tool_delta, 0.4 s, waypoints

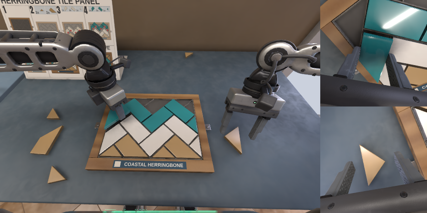R 224 351 176, -9 91 -40, -98 0 22, 71. L -142 355 253, 0 100 0, 69 -1 -72, 47. Base. Head 0 53. Camera 405, 0 80 61, 100 0 0

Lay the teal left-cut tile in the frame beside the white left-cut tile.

R491497520499499501500 L501499512500500498490 B500500500
